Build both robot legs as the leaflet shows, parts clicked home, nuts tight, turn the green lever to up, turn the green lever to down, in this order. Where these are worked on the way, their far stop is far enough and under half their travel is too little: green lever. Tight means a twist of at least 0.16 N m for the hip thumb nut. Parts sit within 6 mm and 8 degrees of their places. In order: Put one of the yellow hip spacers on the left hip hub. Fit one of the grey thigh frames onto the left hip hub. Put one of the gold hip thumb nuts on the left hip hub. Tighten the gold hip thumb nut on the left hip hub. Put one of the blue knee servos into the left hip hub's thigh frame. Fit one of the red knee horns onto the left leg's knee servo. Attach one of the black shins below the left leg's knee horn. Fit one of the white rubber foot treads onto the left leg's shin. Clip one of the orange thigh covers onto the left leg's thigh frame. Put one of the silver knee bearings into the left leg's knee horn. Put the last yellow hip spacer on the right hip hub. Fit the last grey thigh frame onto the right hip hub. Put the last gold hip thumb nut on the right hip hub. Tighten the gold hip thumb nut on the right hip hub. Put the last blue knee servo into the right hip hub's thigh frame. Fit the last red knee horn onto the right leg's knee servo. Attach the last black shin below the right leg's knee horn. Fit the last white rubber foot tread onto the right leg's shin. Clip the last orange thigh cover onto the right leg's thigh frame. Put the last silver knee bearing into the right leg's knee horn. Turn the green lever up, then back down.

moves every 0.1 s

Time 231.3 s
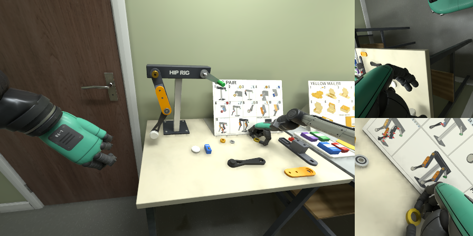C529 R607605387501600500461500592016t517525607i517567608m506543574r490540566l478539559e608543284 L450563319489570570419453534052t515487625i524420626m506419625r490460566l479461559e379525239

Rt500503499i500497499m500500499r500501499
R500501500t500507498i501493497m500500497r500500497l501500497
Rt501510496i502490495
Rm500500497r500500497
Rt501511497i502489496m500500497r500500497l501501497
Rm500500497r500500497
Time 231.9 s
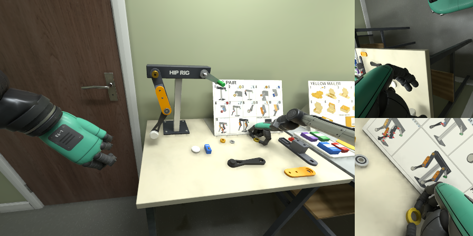C529 R607605388501600500461500592014t517526606i518566607m506543569r490540561l479540555e608543284 L450563319489570570419453534052t515487625i524420626m506419625r490460566l479461559e379525239

Rm500500497r500500497
Rt501510496m500500497r500500497l500500498
hold
Rm500500497r500501498l500500498
R500499500
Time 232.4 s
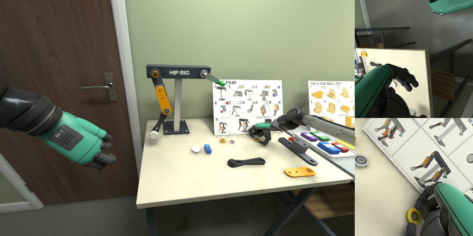C529 R607605388501600500461500592014t518526607i518566608m506543565r491540558l479540552e608543284 L450563319489570570419453534052t515487625i524420626m506419625r490460566l479461559e379525239

R498495503501499500500
R495488506503496500500m500501499r499501499l500501499
R487478504509486500500
R480470500515476500500
R474465496519470498500m500501499r500501499l500501499
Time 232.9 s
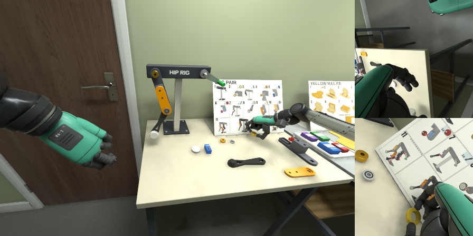C529 R600595390499599517439486578014t518526607i518566608m506544563r490541557l478541551e610543282 L450563319489570570419453534052t515487625i524420626m506419625r490460566l479461559e379525239

R469462493521467495500
R465461490522467493500
R463462488522467491500e509495489
R463462487522469488500e508493489
R462462486523470485500e506493492
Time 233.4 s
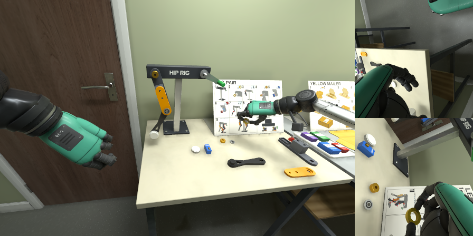C529 R581573385494584554404480521014t518526607i518566608m506545563r490542556l478542551e616540275 L450563319489570570419453534052t515487625i524420626m506419625r490460566l479461559e379524239

R461464485523471483500
R460462486523473481500
R460465487524476479500
R460465487524478477500
R461465488524480475500
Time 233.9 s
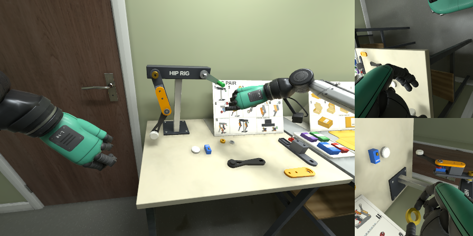C529 R559554379490556582406522474014t518526607i518566608m506545563r490542556l478542551e617538273 L450564320489570570419453534052t515487625i524420626m506420625r490460566l479461559e379525239

R461465489524482474500
R461467491524485473500e493485508
R463468493524487471500e490483511
R464469497525490470500e487483513
R466472500524493471500
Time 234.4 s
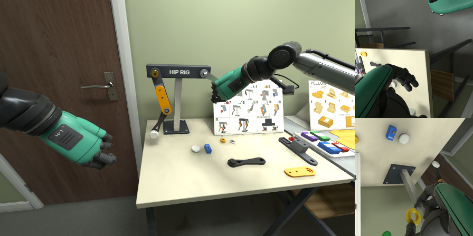C529 R539534377487519597441578478014t518526607i518566608m506545563r490542556l478542551e613530278 L450563319489570570419453534052t515487625i524420626m506419625r490460566l479461559e379525239

R472475504522496474500
R480482509518498478500
R487487512511499486500
R493493512
R498497507501500499500
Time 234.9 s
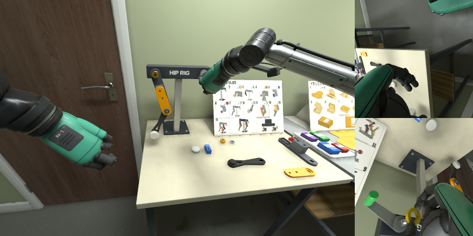C529 R531526382487500599466594495014t518526607i518566608m506545563r490542556l478542551e605525285 L450563319489570570419453534052t515487625i524420626m506419625r490460566l479461559e379525238

hold
hold
hold
hold
R498498509499497500500
R496497516498495500500
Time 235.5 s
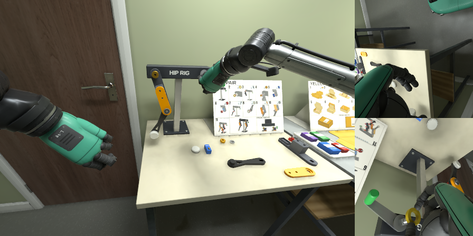C529 R530526384485501599466594494014t518526607i518566608m506545563r490542556l478542551e604525286 L450563319489570570419453534052t515487625i524420626m506419625r490460566l479461559e379525239

R496498515
R498500510500499500500
R499499505
Rt499510496i502488494r500501500
hold
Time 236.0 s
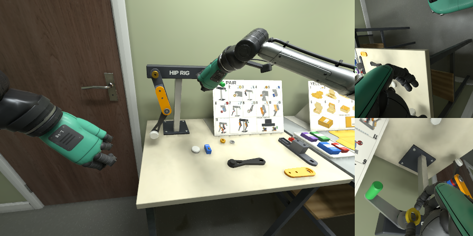C529 R529526389482502598466594492014t518526607i517566608m506545563r490542556l478542551e600525288 L450563319489570570419453534052t515487625i524420626m506420625r490460566l479461559e379525239

hold
hold
hold
R500500501500499500500
R500500503
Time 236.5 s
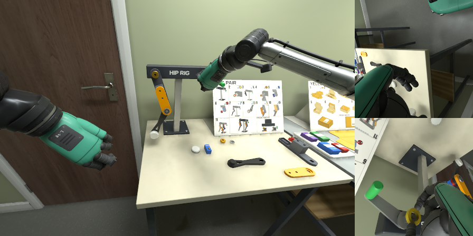C529 R529526389481502598466594492014t517527607i517566608m506545563r490543556l478542551e601525288 L450563319489570570419453534052t515487625i524420626m506419625r490460566l479461559e379525239

R500500504
R499500504
R499499504
R499499504
R499500505
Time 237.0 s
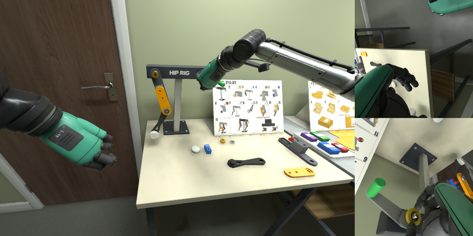C529 R529526392481502598466594492014t517526607i517566608m506545563r490543556l478542551e599525290 L450563319489570570419453534052t515487625i524420626m506419625r490460566l479461559e379525239

R500500505
R500500504
R500499504
R500499505
R499500505
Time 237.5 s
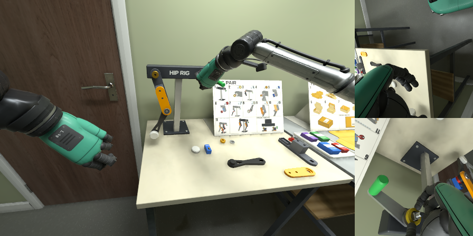C529 R528526394481502598466594492014t517527607i517566608m506545563r490543556l478542551e597525291 L450563319489570570419453534052t515487625i524420626m506419625r490460566l479461559e379525239

R499500504e498495500
R500499504e498496500
R500499504
hold
R500500500
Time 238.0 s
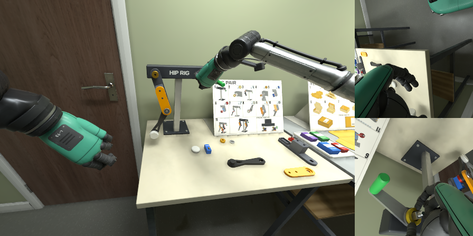C529 R528526396481502598466594492014t517527606i517566607m506545563r490543556l478542551e596524292 L450563319489570570419453534052t515487625i524420626m506419625r490460566l479461559e379525239

hold
hold
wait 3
Rt500506498i501493497
Rt500501500i500499500
R501499499t500499500i500501500
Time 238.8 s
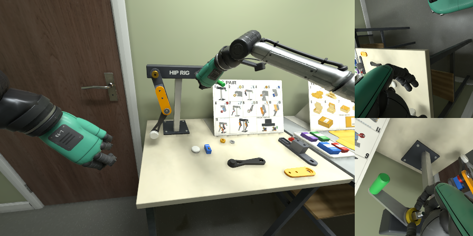C529 R528526395481502598466594492014t517527606i517567607m506545563r490543556l478542551e596524291 L450563319489570570419453534052t515487625i524420626m506419625r490460566l479461559e379525239

Rt500498500i500501500
R500500500t500497500i500501500
Rt500497500i500502500
Rt499493500i499508499m500499503r500499502l500499502
Ri499507500m500498507r500497504l500499503
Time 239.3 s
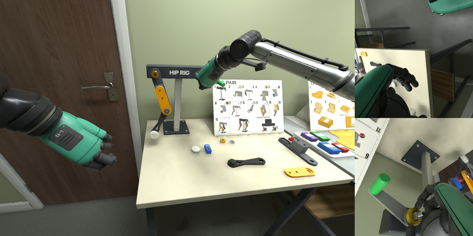C529 R528526395481502598466594492021t517522607i517571608m506545563r490543557l478541551e597524291 L450563319489570570419453534052t515487625i524420626m506420625r490460566l479461559e379525239

Rm500499507r500498506l501498506
Rt500499500r500499503l500500504
Rm500500505r500500502l500500502
R501500499m500500505r500500502l500500502
R501500498m500501506
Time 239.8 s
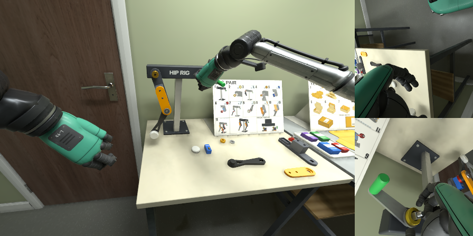C529 R528526395481502598466594492027t516518607i516576608m506543573r490540562l478540556e597524291 L450563319489570570419453534052t515487625i524420626m506419625r490460566l479461559e379525239

R501499495m500501506r500500502
R503501488r500500502l500500502
R506504474m500499500r500500502
R509506459m500500497r500500502
R512505444l501499501
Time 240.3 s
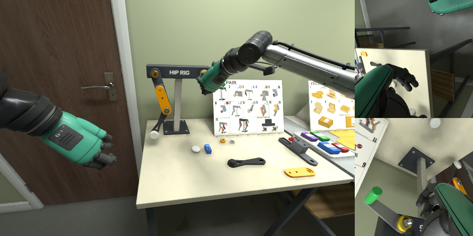C529 R531528384481502598466594492027t516518607i516576608m506544576r490540565l478540559e605525285 L450563319489570570419453534052t515487625i524420626m506420625r490460566l479461559e379525238

R512502438m500500498e532505466
R510498443e526502469
R507494455
R504493471
R501494485
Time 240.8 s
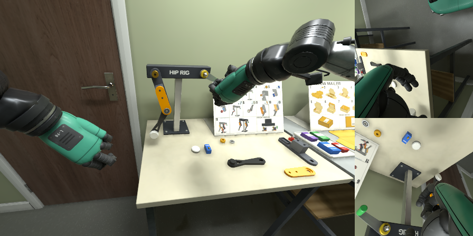C529 R536526358481501598466594492027t516518607i516576608m506544575r490540566l479539560e617527271 L450563319489570570419453534052t515487625i524420626m506419625r490460566l479461559e379525239

R500497494
hold
R500499500
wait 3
Rt501499502i500502504m500500502
Rt501493511i501510513m499503518
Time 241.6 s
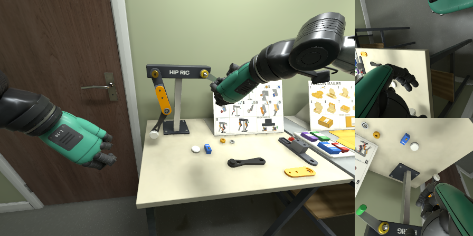C529 R536525356481502598466594492028t517517608i516577611m506543576r490540566l479539560e617527271 L450563319489570570419453534052t515487625i524420626m506419625r490460566l479461559e379525239

Rt501483516i503521516m498516538
Rt498475513i503525510m499548545
Rt501478506i505515504m501558531
Rt499487500i505505501m502538511
Rt499495499i504502500m502521500
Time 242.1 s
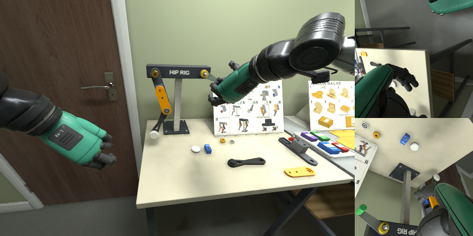C529 R536525356481502598466594492096t517489623i522604625m506599626r490540566l479539560e617527271 L450563319489570570419453534052t515487625i524420626m506419625r490460566l479461559e379525238

hold
hold
hold
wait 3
R503499502500502502500
R509497507498505505500
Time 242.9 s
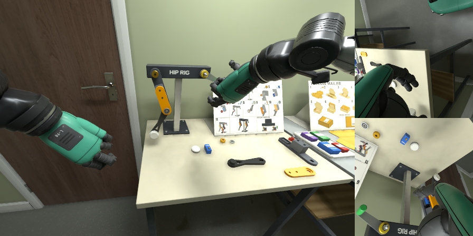C529 R536525356482502598465593492096t515488623i523605624m507606625r490540566l479539560e617527271 L450563319489570570419453534052t515487625i524420626m506419625r490460566l479461559e379525239

R519494515496510510500
R529492522494516515500e500505503
R540492528492521520500e500507504
R551495531490526525500e500508504
R561499532489530530500e500511503 Le500502502
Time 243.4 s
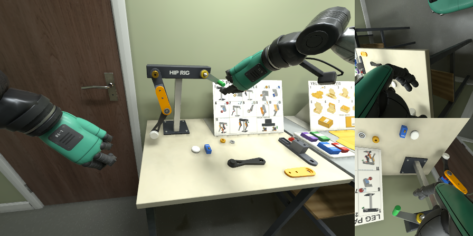C529 R556522369513514598436577498096t515488623i523605624m507606625r490540566l479539560e617530272 L450563319489570570419453534052t515487625i524420626m506420625r490460566l479461559e379525238

R569505531488534533500e499513504
R576511527487537536500e500512502
R581520521486539538500e500514502 Le500498499
R583528515486540539500e500514502
R581536507486541539500e501514500
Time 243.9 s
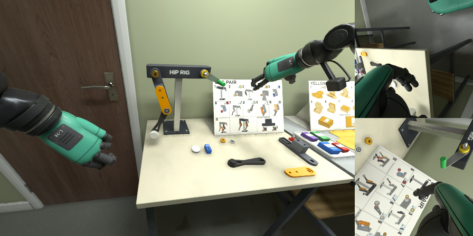C529 R598532381547560564412525541096t515488623i523605624m507606625r490540566l479539560e617537274 L450563319489570570419453534052t515487625i524420626m506420625r490460566l479461559e379525238

R577542499486541538500e501515499
R570545493486540535500e501513499
R562546488487537532500e502510498
R553544485488534529500e501510497
R544539483490530525500e501510498
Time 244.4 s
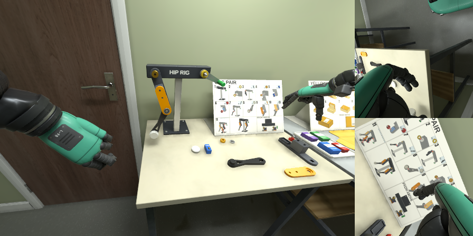C529 R633558375523596514456497590096t515488623i523605624m507606625r490540566l479539560e617544273 L450563319489570570419453534052t515487625i524420626m506419625r490460566l479461559e379525238

R534534484492524520500e501509498
R524527486493518514500e501506498
R515517490495512509500
R507508495498506504500
R502502499499502501500
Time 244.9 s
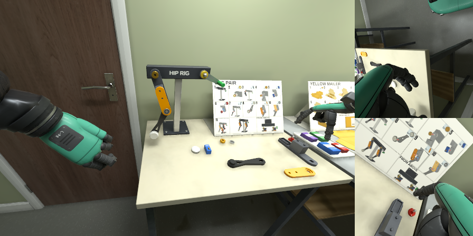C529 R644571369500600500486500599096t515488623i523605624m507606625r490540566l479539560e617547272 L450564320489570570419453534052t515487625i524420626m506419625r490460566l479461559e379525239

hold
hold
hold
hold
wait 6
R500501499t500502501i500499500m500499500
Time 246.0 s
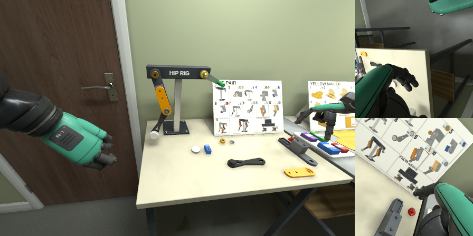C529 R644571369500600500486500599096t515488623i523605624m507606625r490540566l479539560e617547273 L450564320489570570419453534052t515487625i524420626m506419625r490460566l479461559e379525239

R499508500501499500500t500511501i500494501m500493500
R499517501501498500500t500515501i500489501m500488500
R499525501500498500500i500487500m500487500
R499529500500498499500t500505500i500496500m500494500
R499531500i500497500m500495500
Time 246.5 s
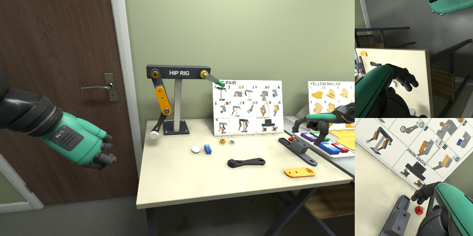C529 R644583369501600500483500599075t515503624i523593625m507593625r490540566l479539560e618550271 L450564319489570570419453534052t515487625i524420626m506419625r490460566l479461559e379525239

R500530500
R500526500
R500521500
R500512500
hold
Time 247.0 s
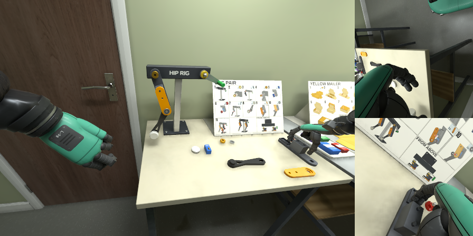C529 R644594369501600500483500599073t515503624i523591626m507590625r490540566l479539560e618554269 L450564319489570570419453534052t515487625i524420626m506420625r490460566l479461559e379525239

hold
hold
Rt500505500i500496500m500495500
hold
Rt500505500i500496500m500495500
Rt500504500i500496500m500495500
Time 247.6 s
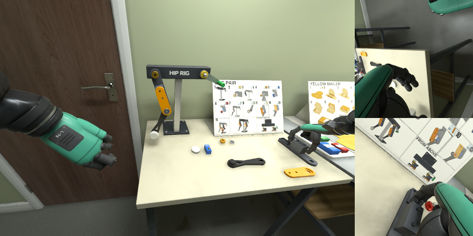C529 R644594369501600500483500599063t515508624i523586626m507585625r490540566l479539560e618554269 L450564320489570570419453534052t515487625i524420626m506419625r490460566l479461559e379525239

Rt500504500i500496500m500495500
Rt500504500i500496500m500495500
Rt500504500i500496500m500495500
Rt500504500i500495500m500495500
Rt500504500i500495500m500495500
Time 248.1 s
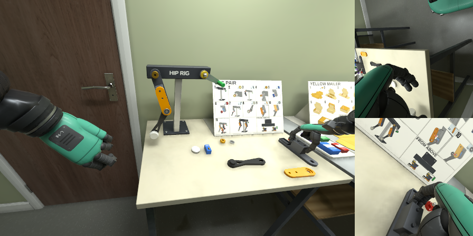C529 R644594369501600500483500599051t515513624i523579626m506578625r490540566l479539560e618554269 L450564319489570570419453534052t515487625i524420626m506419625r490460566l479461559e379525239

Rt500499500i500495500m500501500
Ri500495500m500501500
Rt500508499i500497499m500496499l500500499
Rt502527495i499489498m499487497r500500497l500500498
Rt503542488i499482496m499480494l501500497
Rt504545485i498478495m499479493r500500497
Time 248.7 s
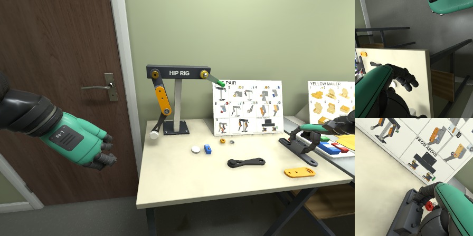C529 R644594369501600500483500599046t515515624i523577625m506576625r490540564l479539558e618554269 L450564319489570570419453534052t515487625i524420626m506419625r490460566l479461559e379525239

Rt504545484i498476494m499477492r500500497l501500497
Rr500500497
Rr500500497l500500498
Rr500500497l500500498
R498496501500499500500
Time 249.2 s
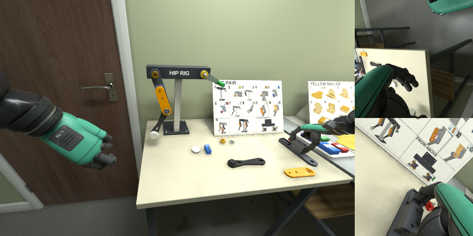C529 R644594369501600500483500599046t515516624i523576625m505576625r491540560l479539554e618554269 L450564319489570570419453534052t515487625i524420626m506419625r490460566l479461559e379525239

R496490504501498500500r500501497l500501498
R491483506504491500500
R483477505509479500500
R475474501514470499500r499501499l500501499
R470474498516467497500
